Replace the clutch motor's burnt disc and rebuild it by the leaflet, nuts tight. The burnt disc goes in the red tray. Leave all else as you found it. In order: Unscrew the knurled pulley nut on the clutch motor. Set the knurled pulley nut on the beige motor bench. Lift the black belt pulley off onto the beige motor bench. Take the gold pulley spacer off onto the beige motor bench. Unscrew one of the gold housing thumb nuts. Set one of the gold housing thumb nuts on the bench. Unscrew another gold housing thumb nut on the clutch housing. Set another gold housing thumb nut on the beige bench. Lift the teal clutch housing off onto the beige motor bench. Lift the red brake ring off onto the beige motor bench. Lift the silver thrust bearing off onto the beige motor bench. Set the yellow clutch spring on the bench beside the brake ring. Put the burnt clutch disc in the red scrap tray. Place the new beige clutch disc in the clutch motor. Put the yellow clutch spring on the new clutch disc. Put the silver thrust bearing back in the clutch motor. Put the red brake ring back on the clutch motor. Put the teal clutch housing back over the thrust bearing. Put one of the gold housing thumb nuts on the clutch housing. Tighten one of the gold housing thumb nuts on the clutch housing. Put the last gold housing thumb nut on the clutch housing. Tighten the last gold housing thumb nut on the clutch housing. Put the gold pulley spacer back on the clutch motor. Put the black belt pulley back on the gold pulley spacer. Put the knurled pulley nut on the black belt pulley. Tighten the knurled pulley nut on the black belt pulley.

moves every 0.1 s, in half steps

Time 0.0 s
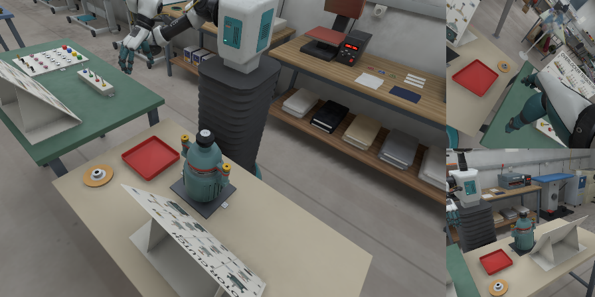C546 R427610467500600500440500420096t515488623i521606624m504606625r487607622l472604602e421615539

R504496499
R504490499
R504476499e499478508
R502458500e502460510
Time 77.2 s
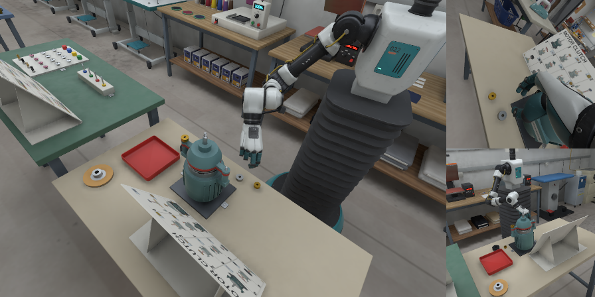C546 R538653390500600500499500400034t515522624i523571625m507572625r490541565l478540558e571626483

R443416515500564500500r500499501
R441418517500564500500l501499501
R439420517500564500500
R435420514500564500500
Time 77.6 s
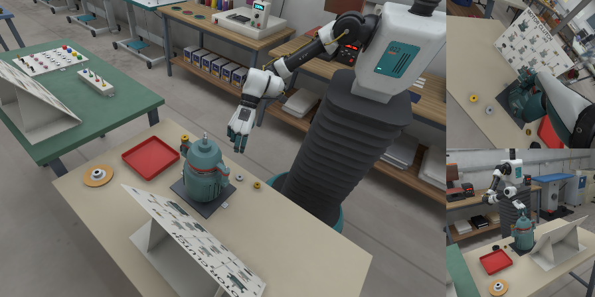C546 R527638394500600500459500409034t515522624i523571625m507572625r490540566l479539560e563619485

R431422514500564500500
R427428513500564500500
R425430513500564500500
R423434510500564500500
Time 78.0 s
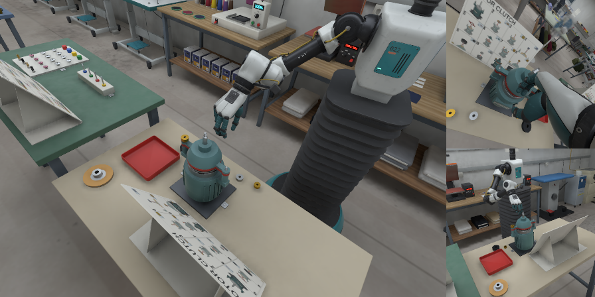C546 R513625396500600499426500433034t515522624i523571625m507572625r490540566l479539560e559617477

R420438508502564500500
R414448505502564500500
R411460502502564500500
R407478500502562502500
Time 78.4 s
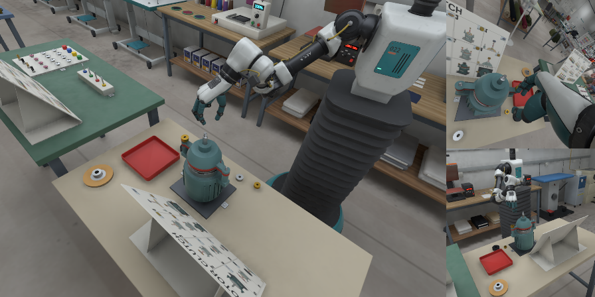C546 R497615398501600499405501468034t515522624i523571625m507572625r490540566l479539560e557615458

R408500496502564502500
R418538491502562502500
R437570490502560502500
R461594492502546502500
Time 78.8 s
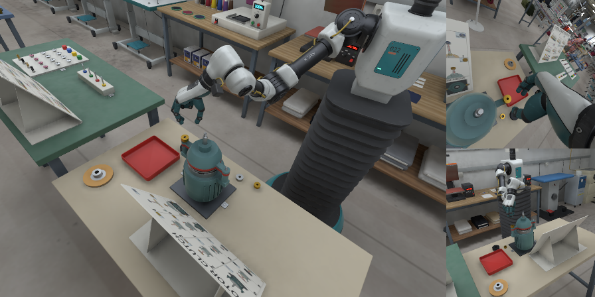C546 R482618397501600499400501504034t515522624i523571625m507572625r490540566l479539560e558610442

R483596495502528502500
R496580497
R502556500t500506500i500494500m500495500
R504526501t500502500i500498500m500499500
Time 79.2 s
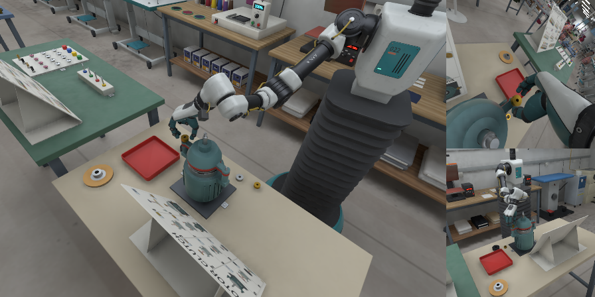C546 R478634396500600500402500521034t515523624i523571625m507571625r490540566l479539560e562613440

R504508501500500500500t501511498i500495499m499496499r500501499l500500499
Rt500504500i500495500m500496500r500501500l500501500
Rl500501500
R502496500t500497501i500501500m500497501r500500501l500500501
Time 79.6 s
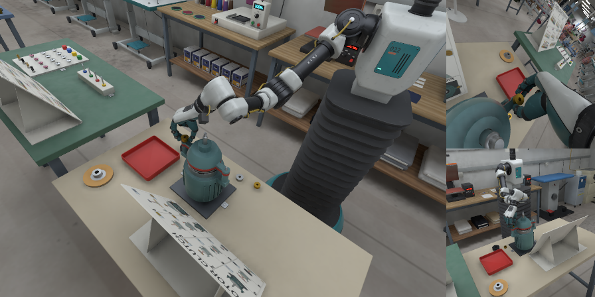C546 R478637396500600500402500521023t515528624i524565626m507566625r490541566l479540559e562613440

Rt501505499i500497499m500499500
Rt502516495i499492497m499495497r500500498l500500498
Rt502523492i499488497m499491496r500500497l501500497
Rt501517495i499491498m500492497
Rt501517495r500500497l501501497
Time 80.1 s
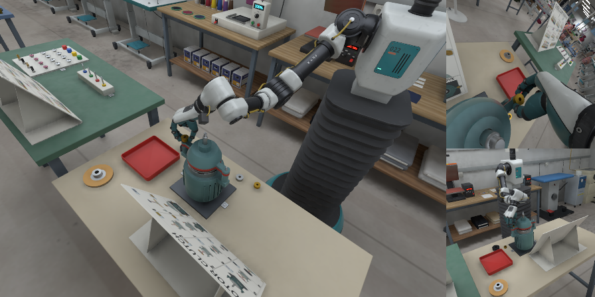C546 R478637396500600500402500521019t515530624i524564625m506565624r490540564l479539557e562613440

Rr500500497
Rl500500498
Rr500500497l500500498
hold
hold
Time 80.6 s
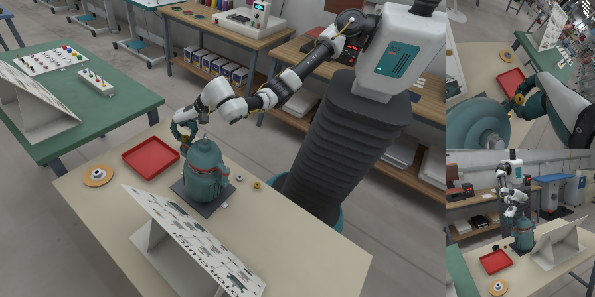C546 R478637396500600500402500521020t515530624i524564625m506565625r490540559l479540554e562613440

R502496500500460500500r500501497l500501498
R502496500500420500500
R502496502500390500500t502519494i498491497m499492497l500501498
R502496502498384500500t502521493i498490497m499491497r499501499
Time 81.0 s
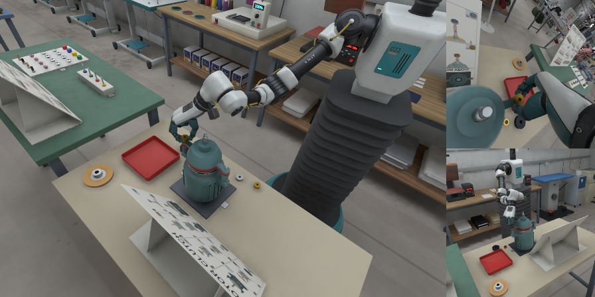C546 R478637396500600501402500482019t515530624i524563625m506565625r490541557l478541552e559615451

R502496500498384500500t502524491i498489496m500490496
R504496501498386500500t502525491i498488496m500490496r499501499
R504496501500390500500r500501499
R504496501498394500500
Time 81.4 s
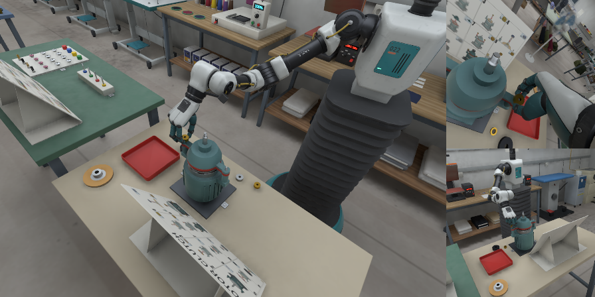C546 R478637396500600501439501421019t516530624i524563625m506564624r490542556l478541551e552609464

R504496499498424502500
R504496499496458499500
hold
hold
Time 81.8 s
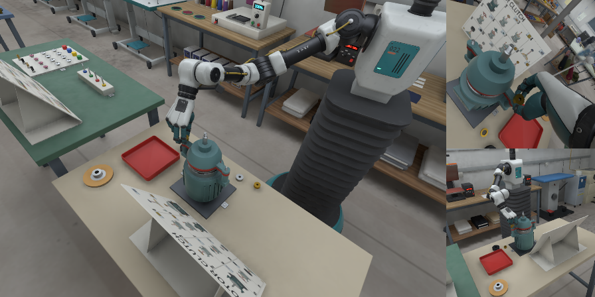C546 R478637396500600500469500405019t516530624i524563625m506564624r490543556l478541551e549604463

R504496501500500500500
Rt500517495i499492498m500493498
R504494501t500504499i500498499m500498499
R502494500t500498500i500501500m500501500
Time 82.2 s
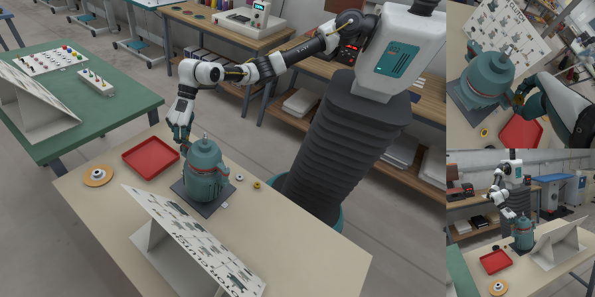C546 R478637396500600500469500405020t516529624i524564625m506565625r490543556l478541551e549604463

Rt500497500i500504500m500503500
R502496500t500494500i500507500m500507500r500500501l500500501
Rt500480500i500520500m500520500r500500503l500500503
R502496500500510500500t500477500i500521500m500521500r500499504l500499503
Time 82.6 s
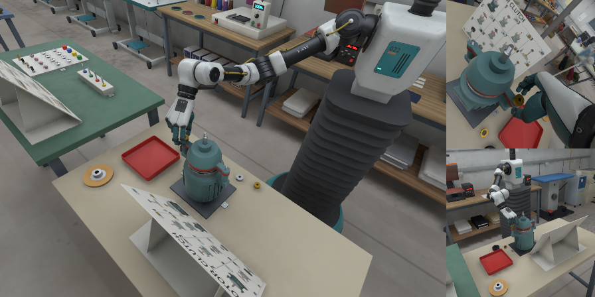C546 R478637396500600500469500405037t516521624i524572625m506573625r490542557l478541552e549604463

R502496500500538500500t500484500r500498507l501498505
R504496501500566500500r500499504l500499503
R506498501500582502500r500501503l500500503
R502496498500578502500r500500502l500500502
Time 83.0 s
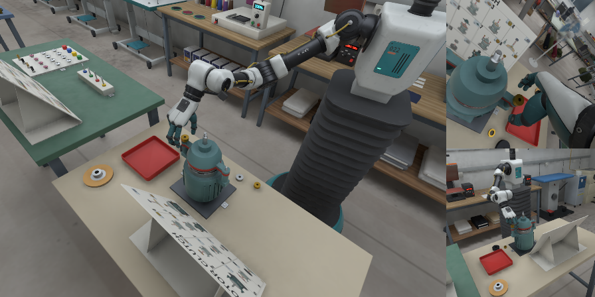C546 R478637396500600500439500421068t515505624i524588625m506588625r490541563l478540557e552609465

R495496493500550502500r500499503
R488494488
R482494485l501500501
R484494487
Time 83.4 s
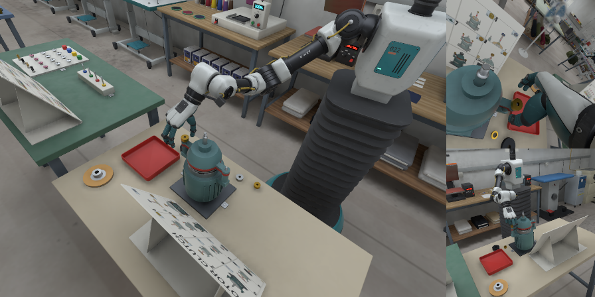C546 R476637394500600500423499436068t515505624i524588625m506588625r490540566l478540558e554611459

hold
R500496498l500499501
hold
R504496501500500500500
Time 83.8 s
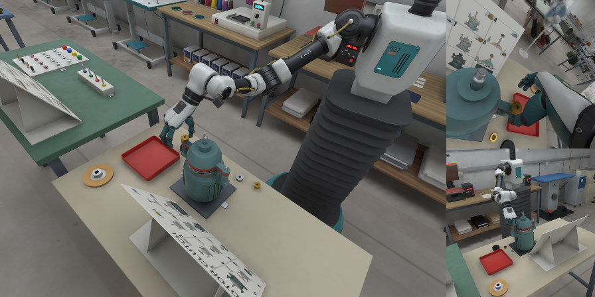C546 R474637393500600500423499436068t515505624i524588625m506588625r490540566l479539560e554610457

R502496500
R490496498
R474494498
R465494492
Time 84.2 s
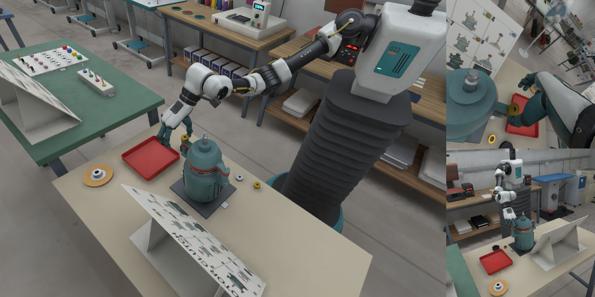C546 R471637392500600500423500436072t515501624i524588625m506588625r490540566l479539560e553609454

R465494489t499503500
R473496480t500507500
R483494469t502510500
R499496465t504510501
